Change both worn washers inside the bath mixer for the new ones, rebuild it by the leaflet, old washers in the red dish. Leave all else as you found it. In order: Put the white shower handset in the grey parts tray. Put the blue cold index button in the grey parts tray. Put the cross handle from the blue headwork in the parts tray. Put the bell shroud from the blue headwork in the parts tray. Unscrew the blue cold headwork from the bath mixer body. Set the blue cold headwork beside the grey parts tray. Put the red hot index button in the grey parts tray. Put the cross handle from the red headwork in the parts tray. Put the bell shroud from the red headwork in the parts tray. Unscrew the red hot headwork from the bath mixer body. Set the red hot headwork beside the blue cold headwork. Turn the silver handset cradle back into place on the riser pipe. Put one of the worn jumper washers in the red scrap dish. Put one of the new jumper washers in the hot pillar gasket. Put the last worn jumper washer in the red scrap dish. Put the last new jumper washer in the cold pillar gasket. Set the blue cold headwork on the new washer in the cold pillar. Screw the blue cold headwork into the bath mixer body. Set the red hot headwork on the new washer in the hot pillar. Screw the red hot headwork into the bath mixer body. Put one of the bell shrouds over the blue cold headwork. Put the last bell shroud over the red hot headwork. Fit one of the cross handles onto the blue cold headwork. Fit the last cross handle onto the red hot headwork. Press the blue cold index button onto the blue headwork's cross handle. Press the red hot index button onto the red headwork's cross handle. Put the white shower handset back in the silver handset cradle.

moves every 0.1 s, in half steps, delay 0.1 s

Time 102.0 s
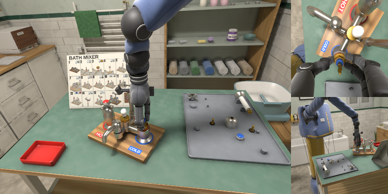C532 R487608376500600500518500598032t500472677i515526678m485526678e574453377

R499498497500590500500
R496498495500590500500t500501500
R498498496500574500500
R498498499500550500500t500501500
R499498497500526500500
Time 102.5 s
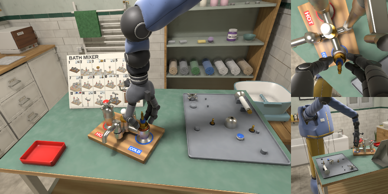C532 R487608376500600500581500559035t500470677i515528678m485528679e581464383

hold
hold
Rt500504500i500496500m500496500
Rt500512500i500488500m500487500
Rt500503500i500499500m500498500
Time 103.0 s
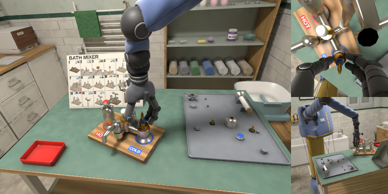C532 R487608376500600500585500553031t500473677i515526678m485526679e581465383

Rt500506498i500495498m500495498
Rt500506497i500496498m500494497
R499500497501492498500t500508497i500493498m500493498
R499498497501482498500t500508498m500493499
R498498499500468500500t500509498i500494499e493490495
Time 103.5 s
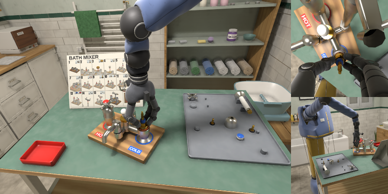C532 R487608376500600500583500556021t500478676i515521677m485521678e581465383

R499498497500456500500t500509497i500493498m500493497
R499498497500460500500t500510497m500492497
R498498499500472500500
R498490499500484500500t500511496i500491497m500490497
R501478498
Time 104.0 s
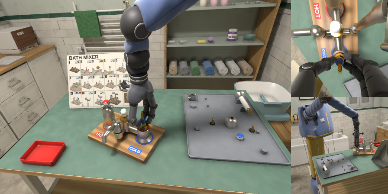C532 R487608376500600500561500579020t500478676i515521678m485521678e579462382

R507464497t500513495i500490496m500489496
R516456494
R546460490
R580470487500498500500e577476495
R601486485500496500500e593484496
